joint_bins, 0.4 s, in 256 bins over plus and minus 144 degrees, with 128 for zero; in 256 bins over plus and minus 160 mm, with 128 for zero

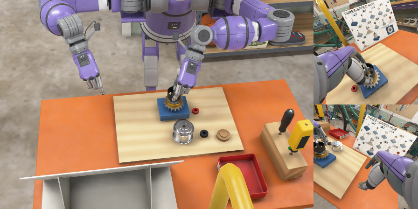R joints 142 87 -91 113 99 -67 22, 474 -322 157, -4 26 -97, 99 17 0, 34, tips 15 13 125, 15 81 126, 6 44 74, -10 40 66. L joints 133 29 -90 117 65 -68 91, 495 -59 119, -6 -31 -95, -98 17 0, 31, tips 16 -15 124, 15 -77 125, 6 -45 63, -10 -43 56. Torso joints 329. Camera 1424 -242 1119, -66 8 -75, 10 99 2

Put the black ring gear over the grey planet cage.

128 128 128 128 128 128 128 91 128 128 128 128 128 128 128 128 128 128 128 128 127 128 127 128 127 128 128 42 128 128 128 128 128 128 128 128 128 128 128 128 128
